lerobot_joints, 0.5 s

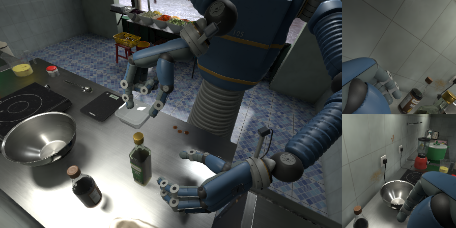R joints 118 4 50 77 -96 -84 160, 861 -121 358, 48 3 -88, 13 -99 4, 29, tips 27 36 198, 27 113 200, 11 70 120, -19 64 107. L joints 70 26 94 51 -24 -29 -12, 913 37 199, -9 -91 -41, -100 9 1, 95, tips 27 -15 198, 37 -135 200, 7 -135 200, -22 -136 194. Torso joints 462. Camera 1167 118 708, -64 -30 -71, -48 88 7
{"right_j1.pos": 117.9, "right_j2.pos": 3.5, "right_j3.pos": 50.4, "right_j4.pos": 76.9, "right_j5.pos": -96.3, "right_j6.pos": -83.6, "right_j7.pos": 159.7, "right_grip.pos": 19, "right_thumb_x.pos": 26.5, "right_thumb_y.pos": 36.2, "right_thumb_z.pos": 198.2, "right_index_x.pos": 27.5, "right_index_y.pos": 112.7, "right_index_z.pos": 199.9, "right_middle_x.pos": 10.8, "right_middle_y.pos": 69.8, "right_middle_z.pos": 119.9, "right_ring_x.pos": -18.6, "right_ring_y.pos": 64.3, "right_ring_z.pos": 106.6, "left_j1.pos": 69.7, "left_j2.pos": 25.9, "left_j3.pos": 94.4, "left_j4.pos": 51.0, "left_j5.pos": -23.9, "left_j6.pos": -28.7, "left_j7.pos": -11.8, "left_grip.pos": 62, "left_thumb_x.pos": 26.5, "left_thumb_y.pos": -14.7, "left_thumb_z.pos": 198.2, "left_index_x.pos": 36.8, "left_index_y.pos": -135.3, "left_index_z.pos": 199.6, "left_middle_x.pos": 7.3, "left_middle_y.pos": -135.4, "left_middle_z.pos": 199.6, "left_ring_x.pos": -21.8, "left_ring_y.pos": -136.1, "left_ring_z.pos": 193.6, "t1.pos": 461.8}

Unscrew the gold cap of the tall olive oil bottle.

{"right_j1.pos": 114.1, "right_j2.pos": -1.7, "right_j3.pos": 50.7, "right_j4.pos": 67.7, "right_j5.pos": -94.6, "right_j6.pos": -85.8, "right_j7.pos": 163.9, "right_grip.pos": 19, "right_thumb_x.pos": 26.6, "right_thumb_y.pos": 36.2, "right_thumb_z.pos": 198.2, "right_index_x.pos": 27.3, "right_index_y.pos": 112.7, "right_index_z.pos": 199.9, "right_middle_x.pos": 10.7, "right_middle_y.pos": 69.9, "right_middle_z.pos": 120.3, "right_ring_x.pos": -18.6, "right_ring_y.pos": 64.1, "right_ring_z.pos": 106.6, "left_j1.pos": 64.9, "left_j2.pos": 18.6, "left_j3.pos": 101.5, "left_j4.pos": 40.5, "left_j5.pos": -21.5, "left_j6.pos": -31.7, "left_j7.pos": -18.4, "left_grip.pos": 62, "left_thumb_x.pos": 25.9, "left_thumb_y.pos": -14.1, "left_thumb_z.pos": 198.1, "left_index_x.pos": 36.8, "left_index_y.pos": -135.5, "left_index_z.pos": 199.6, "left_middle_x.pos": 7.2, "left_middle_y.pos": -134.9, "left_middle_z.pos": 199.5, "left_ring_x.pos": -21.8, "left_ring_y.pos": -135.9, "left_ring_z.pos": 193.6, "t1.pos": 462.4}
